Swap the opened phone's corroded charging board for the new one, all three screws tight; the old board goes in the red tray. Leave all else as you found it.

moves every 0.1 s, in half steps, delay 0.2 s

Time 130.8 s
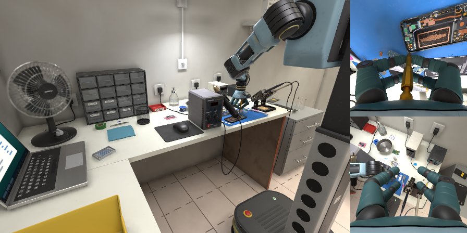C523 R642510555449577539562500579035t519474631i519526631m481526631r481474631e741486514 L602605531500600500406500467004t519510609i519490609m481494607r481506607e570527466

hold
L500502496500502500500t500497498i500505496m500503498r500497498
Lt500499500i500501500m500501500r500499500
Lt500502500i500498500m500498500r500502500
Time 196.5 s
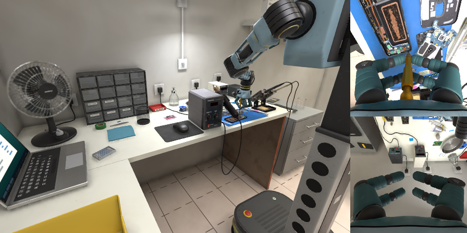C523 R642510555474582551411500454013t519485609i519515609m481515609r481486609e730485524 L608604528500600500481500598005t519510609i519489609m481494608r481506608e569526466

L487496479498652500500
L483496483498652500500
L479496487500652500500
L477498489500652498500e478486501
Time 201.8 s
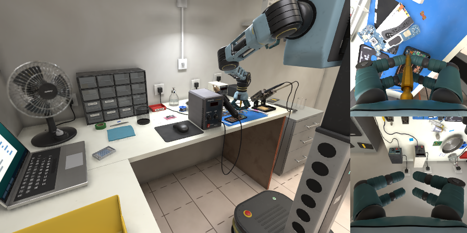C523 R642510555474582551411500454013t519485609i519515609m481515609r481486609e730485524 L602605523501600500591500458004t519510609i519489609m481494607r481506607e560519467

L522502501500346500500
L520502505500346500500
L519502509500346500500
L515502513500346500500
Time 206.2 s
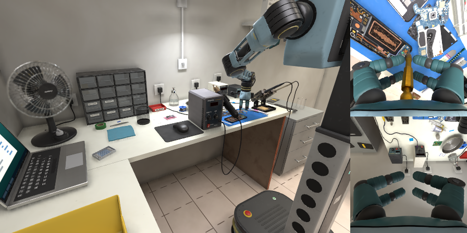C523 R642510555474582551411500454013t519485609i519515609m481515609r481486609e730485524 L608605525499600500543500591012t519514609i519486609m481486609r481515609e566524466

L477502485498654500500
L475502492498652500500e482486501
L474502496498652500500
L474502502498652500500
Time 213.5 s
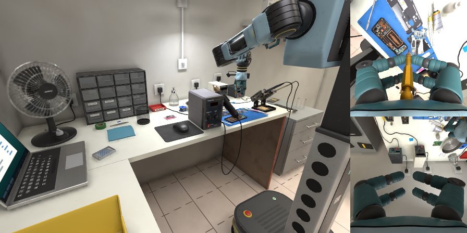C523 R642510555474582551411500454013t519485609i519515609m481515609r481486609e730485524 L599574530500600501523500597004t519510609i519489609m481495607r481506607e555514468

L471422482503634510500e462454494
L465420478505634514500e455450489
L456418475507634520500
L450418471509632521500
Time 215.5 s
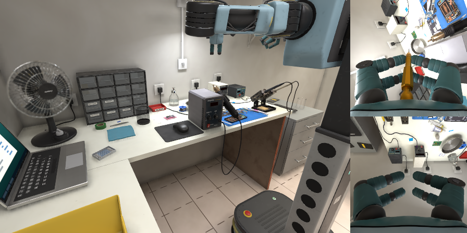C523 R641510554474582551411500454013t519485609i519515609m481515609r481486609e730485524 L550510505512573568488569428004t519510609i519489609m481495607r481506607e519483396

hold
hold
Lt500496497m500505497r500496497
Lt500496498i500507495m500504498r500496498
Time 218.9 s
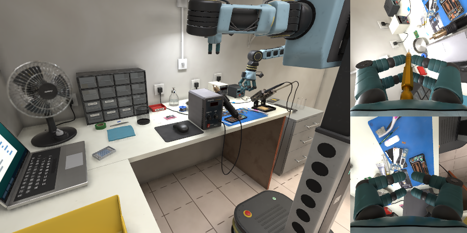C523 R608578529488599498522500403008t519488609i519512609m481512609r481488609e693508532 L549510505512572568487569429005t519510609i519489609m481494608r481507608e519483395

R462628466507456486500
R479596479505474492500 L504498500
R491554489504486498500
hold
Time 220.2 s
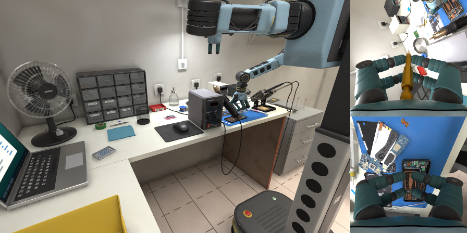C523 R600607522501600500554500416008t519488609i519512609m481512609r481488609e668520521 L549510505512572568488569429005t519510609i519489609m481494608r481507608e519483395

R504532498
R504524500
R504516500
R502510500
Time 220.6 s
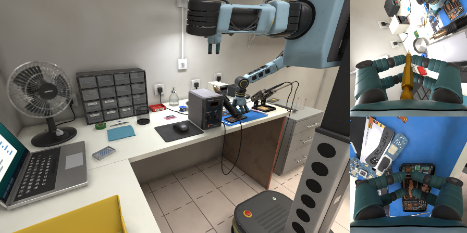C523 R600614522503600502553500415008t519488609i519512609m481512609r481488609e666523519 L549510505512572568488569429005t519510609i519489609m481494608r481507608e519483395

hold
hold
Rt500500501i500500501
Rr500498502
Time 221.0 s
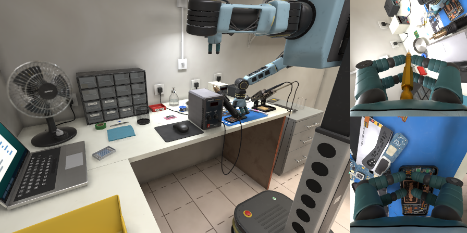C523 R600615522503600502553500415008t519488608i519512608m481512609r481489608e665523518 L550510505512572568487569429005t519510609i519489609m481494608r481507608e519483396

Rt500504501i500496501m500495500r500503502
hold
Rt500505500i500496501r500504501
Rt500499500i500496501m500495500r500504501
Rt500499500i500495500
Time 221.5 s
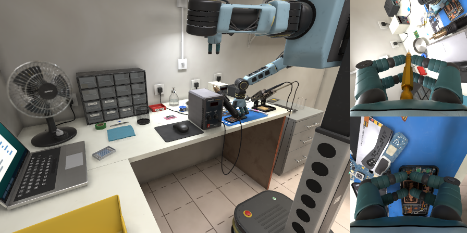C523 R600615522503600502553500415002t519491609i519509609m481508609r481492609e665523518 L549510505512572568488569429005t519510609i519489609m481494608r481507608e519483396

Rt500502499i500498499m500499499r500501499
Rt500504498i500497497m500497497r500503497
Rt500505498i500497497r500504496
Rt500504498i500496497m500496497
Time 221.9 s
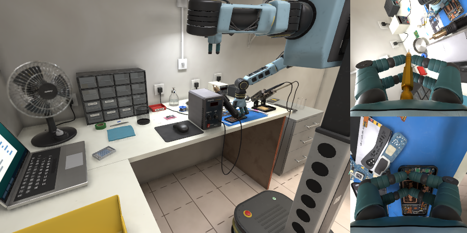C523 R600615522503600502553500415001t519491609i519508609m481507609r481493609e665523518 L549510504512572568487569429005t519510609i519489609m481494608r481507608e519483396

Ri500494497m500496497r500505497
Ri500493496m500495496r500505496
Rt500504498
Rt500505497i500492495m500494496r500506496
hold
Rt500506496i500491494m500493495r500507495
R504502498502500496500
R504502500505500490500i500490493m500492494r500508494
R504502500507500488500
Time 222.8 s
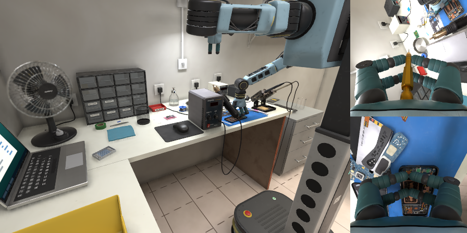C523 R600615522503600502553500415000t519492609i519509608m481506608r481495608e665523518 L549510505512572568488569429005t519510609i519489609m481494608r481507608e519483396

Rt500507495i500489492m500491493r500509493
hold
Rt500508494i500488491m500490492r500510492
hold
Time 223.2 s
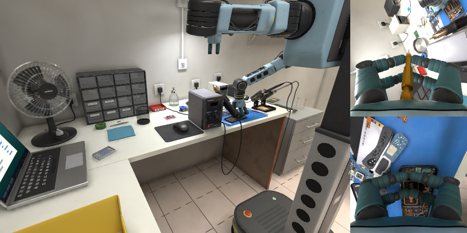C523 R600616522509599505553500415000t519492609i519509609m481506608r481495608e662523516 L549510505512572568488569429005t519510609i519489609m481494608r481507608e519483396

hold
R504502500504500496500
R504500500505500492500
R504500500505500492500
hold
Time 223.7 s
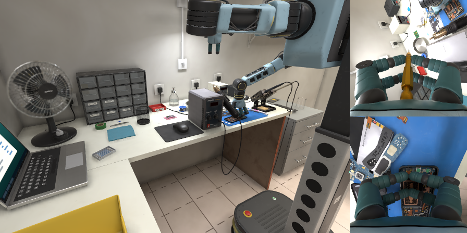C523 R600616522510599506553500415000t519492609i519509609m481506607r481495607e661523516 L549510505512572568488569429005t519510609i519489609m481494608r481507608e519483396

hold
R504502500
hold
hold
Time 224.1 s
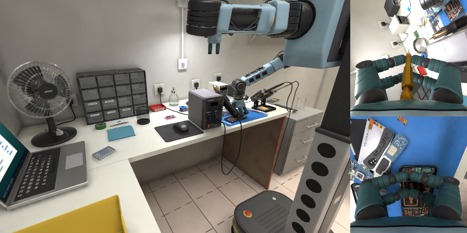C523 R600615522513599508553500415000t519492609i519509609m481505607r481495607e660523515 L549510505512572568488569429005t519510609i519489609m481494608r481507608e519483396

R504502500502500498500
R504500500502500496500
R504498500
R504496500500500500500
R504494500498500504500
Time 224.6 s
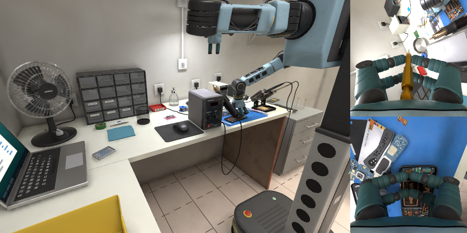C523 R600615522514599509553500415000t519492609i519509609m481505607r481495607e659523515 L549510505512572568488569429005t519510609i519489609m481494608r481507608e519483396

R502492500497500508500
hold
R502494498496500504500
R502496498498500502500i500487489
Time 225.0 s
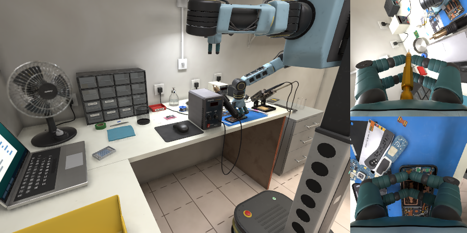C523 R600615522511599507553500415000t519492609i519509609m481506607r481495607e661523516 L549510505512572568487569429005t519510609i519489609m481494608r481507608e519483396

hold
hold
hold
hold
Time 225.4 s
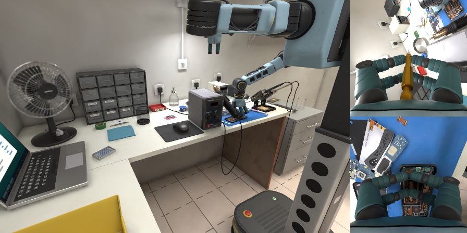C523 R600614522510599507553500415000t519493608i519509609m481506607r481495607e662523517 L549510505512572568488569429005t519510609i519489609m481494608r481507608e519483395

hold
R504500502
hold
hold
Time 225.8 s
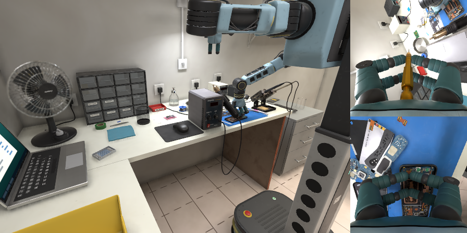C523 R600614522510599507553500415000t519493608i519509609m481506607r481495607e662523517 L549510505512572568488569429005t519510609i519489609m481494608r481507608e519483395

R502500500
hold
hold
hold
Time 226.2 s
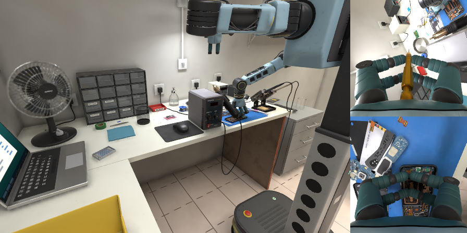C523 R600614522510599506553500415000t519492608i519509609m481506607r481495607e662523516 L549510505512572568488569429005t519510609i519489609m481494608r481507608e519483395

hold
hold
hold
R502496498498500502500t500507495i500487488
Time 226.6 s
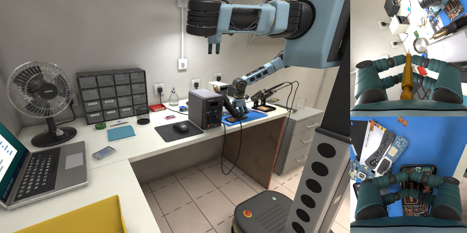C523 R600614522510599506553500415000t519492608i519509609m481506607r481495607e662523516 L549510505512572568488569429005t519510609i519489609m481494608r481507608e519483395

R502494498496500506500
R502492498497500508500
R502490500497500508500
hold
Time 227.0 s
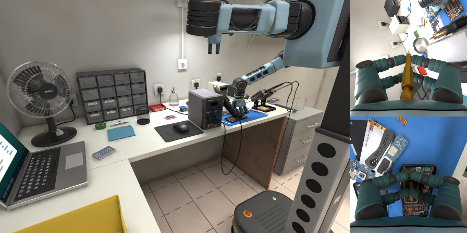C523 R600614522508600505553500415000t519493608i519509609m481506607r481495607e663523517 L549510505513572568488569429005t519510609i519489609m481494608r481507608e519483395

R502494500
hold
R502498500498500500500
hold
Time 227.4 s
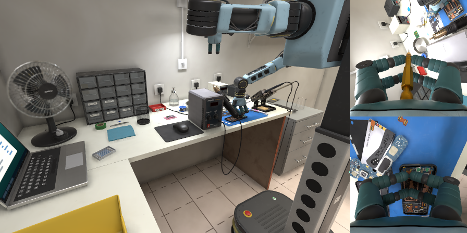C523 R600613522506600504553500415000t519493608i519509609m481506607r481495607e665522518 L549510505512572568488569429005t519510609i519489609m481494608r481507608e519483395

hold
R504498498
hold
hold
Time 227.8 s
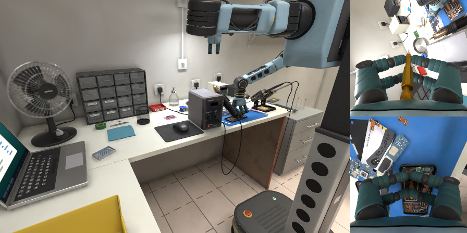C523 R600613522506600503553500415000t519493608i519509609m481506607r481495607e665522518 L549510505512572568488569429005t519510609i519489609m481494608r481507608e519483395

hold
R502502500
R502504500498500498500
R502506500496500498500
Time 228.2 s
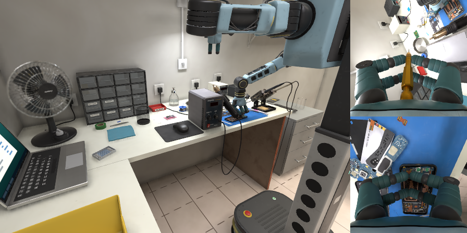C523 R600613522506600503553500415000t519493608i519509609m481506607r481495607e665522518 L549510505512572568488569429005t519510609i519489609m481494608r481507608e519483395

R502504498494500496500t500506496i500486487
R502504498492500497500
R502504498492500495500
hold
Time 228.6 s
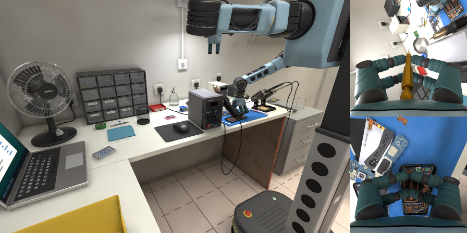C523 R600614522508600501553496415000t519492608i519509609m481506607r481495607e663523517 L549510505512572568488569429005t519510609i519489609m481494608r481507608e519483395

hold
hold
hold
hold
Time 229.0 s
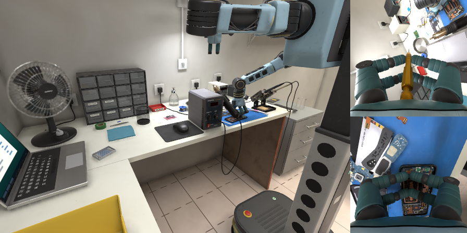C523 R600615522510600498553493416000t519492608i519509609m481506607r481495607e662523516 L549510505512572568488569429005t519510609i519489609m481494608r481507608e519483395

hold
hold
hold
hold
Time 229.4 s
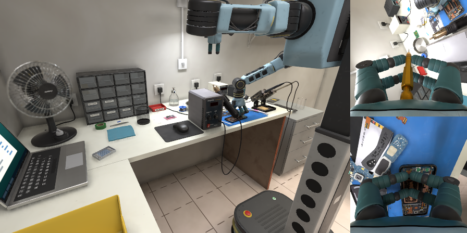C523 R600615522510600498553493416000t519492608i519509609m481506607r481495607e662523516 L549510505512572568488569429005t519510609i519489609m481494608r481507608e519483395

hold
hold
hold
hold
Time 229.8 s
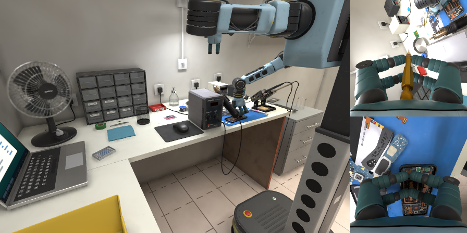C523 R600615522509600498553493416000t519492608i519509609m481506607r481495607e662523516 L549510505512572568488569429005t519510609i519489609m481494608r481507608e519483395

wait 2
R502498500498500500500
Rt500506497i500486486
R502496500498500498500
R502496500498500498500
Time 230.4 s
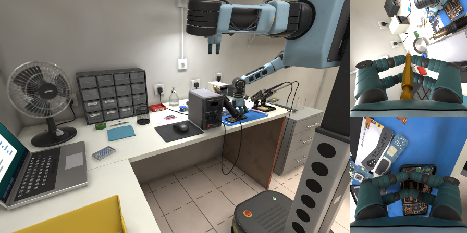C523 R600615522509600497553493416000t519492609i519509609m481506607r481495607e662523516 L549510505512572568488569429005t519510609i519489609m481494608r481507608e519483395

R502496500498500498500
R502496500498500498500
hold
hold
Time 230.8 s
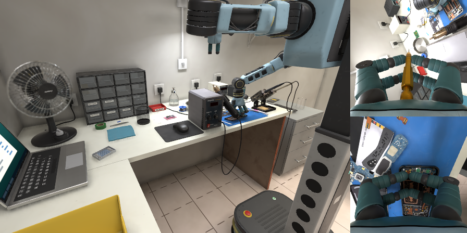C523 R600614522511599496553491416000t519492610i519508608m481506607r481495607e661523516 L549510505512572568488569429005t519510609i519489609m481494608r481507608e519483395

hold
R504500498502500502500
R504500498504500506500
R504502498509500507500
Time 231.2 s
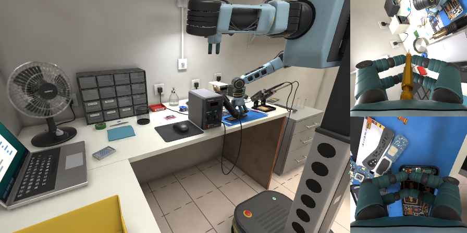C523 R600614522511599496553491416000t519492610i519508608m481506607r481495607e661523516 L549510505512572568488569429005t519510609i519489609m481494608r481507608e519483395

R504502500511500509500t500508495i500487488
R502502498511500509500
R502502500509500509500
R502502498509500509500
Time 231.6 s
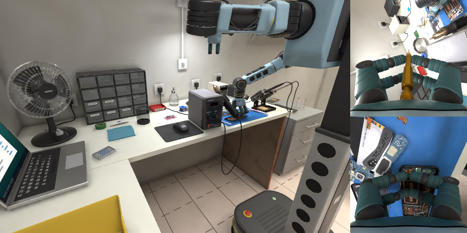C523 R600614522507600501553497415000t519492610i519508608m481506607r481495607e663523517 L549510505512572568488569429005t519510609i519489609m481494608r481507608e519483395

R502504500507500510500
hold
R502502500502500506500
hold
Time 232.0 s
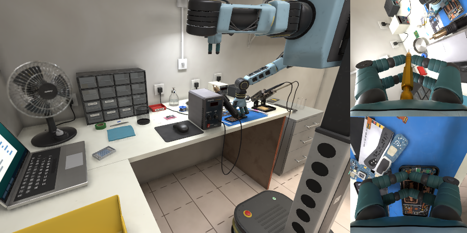C523 R600615522502600506553504415000t519492610i519508609m481506607r481495607e666523518 L549510505512572568487569429005t519510609i519489609m481494608r481507608e519483395

hold
R502502500
hold
hold
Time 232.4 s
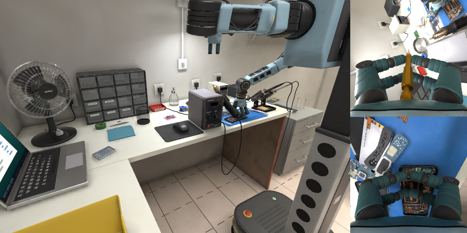C523 R600615522500600506553505415000t519492610i519508609m481506607r481495607e667523519 L549510505512572568487569429005t519510609i519489609m481494608r481507608e519483396

hold
hold
R502498500
hold
hold
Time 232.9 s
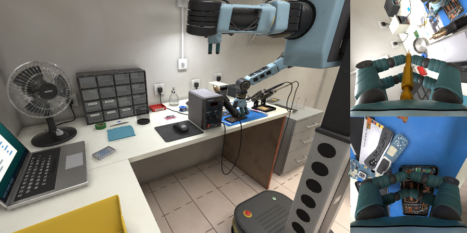C523 R600615522500600506553505415000t519492610i519508609m481506607r481495607e667523519 L549510505512572568488569429005t519510609i519489609m481494608r481507608e519483396

hold
R502500500t500505497i500492494m500494496r500505496
Rt500501499i500499499m500500499r500500499
Rt500498500i500502500m500503500r500497500
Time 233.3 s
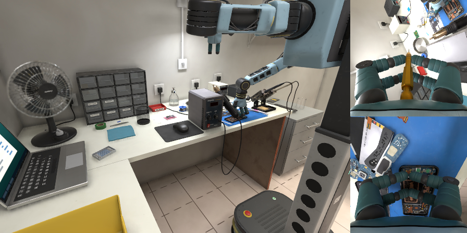C523 R600615522500600506553505415000t519492610i519508609m481506607r481495607e667523519 L549510505512572568488569429005t519510609i519489609m481494608r481507608e519483395

Rt500496500i500504500m500506500r500495500
Rt500493500i500507500m500508500r500492500
Ri500507501m500507501r500492501
Ri500507501
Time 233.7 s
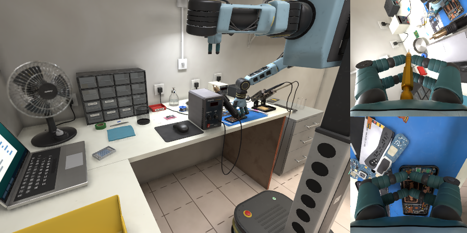C523 R600615522500600506553505415004t519490610i519510608m481509608r481492608e667523519 L549510505512572568488569429005t519510609i519489609m481494608r481507608e519483395

Ri500506501r500497501
hold
Ri500505502 Li500504497
hold
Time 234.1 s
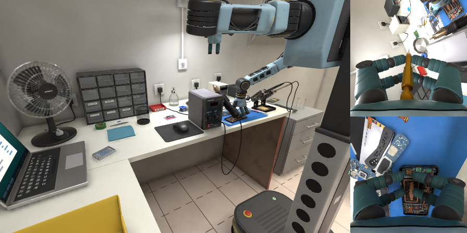C523 R600615522500600506553505415013t519485609i519514608m481515609r481486608e667523519 L549510505512572568488569429005t519510609i519489609m481494608r481507608e519483395

Rt500501500i500504503m500499500r500500501
hold
Ri500504504
Rr500500502
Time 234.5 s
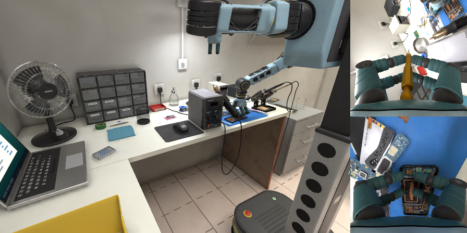C523 R600615522500600506553505416014t519486609i519516608m481515609r481486608e667523519 L549510505512572568488569429005t519510609i519489609m481494608r481507608e519483395

hold
hold
R504500498i500503503r500499501
R504496498
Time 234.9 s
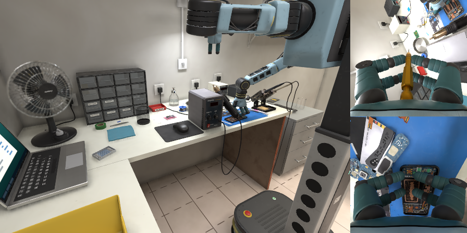C523 R600615522500600506553505416014t519486609i519516609m481514609r481487609e667523519 L549510505512572568488569429005t519510609i519489609m481494608r481507608e519483395

R504482498i500503503r500498501
R504464498
R502448500i500499501r500500499
R502438500i500497499
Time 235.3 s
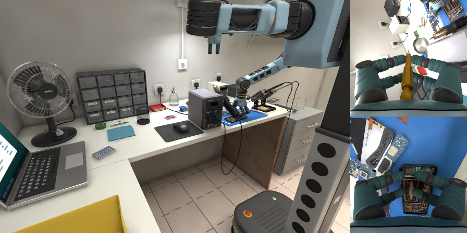C523 R600613522500600506553505415016t519486609i519518611m481514609r481486610e667523519 L549510505512572568488569429005t519510609i519489609m481494608r481507608e519483395

R502448500i500496498
Ri500497498
hold
hold
